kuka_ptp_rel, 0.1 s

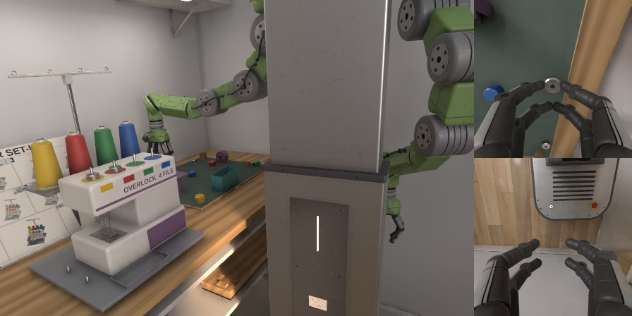R joints -28 -53 54 65 22 -78 -40, 229 -117 650, 0 0 -100, 0 100 0, 40, tips 18 -28 146, 18 28 147, -18 28 147, -18 -28 147. L joints 86 30 30 36 40 -116 -134, 123 759 872, 2 1 -100, -6 100 1, 24, tips 18 19 146, 18 -21 146, -18 -8 143, -18 7 142. Torso joints 741. Base. Camera -839 -174 1236, 83 48 -27, 48 -87 -7

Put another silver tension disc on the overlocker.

R: PTP_REL {A1 -0.07, A2 0.02, A3 0.01, A4 -0.02, A5 -0.01, A6 -0.02, A7 0.09}
R: GRIP(39.9)
L: PTP_REL {A1 -0.62, A2 -3.02, A3 4.71, A4 0.71, A5 1.53, A6 -3.54, A7 6.62}
L: GRIP(8.9)
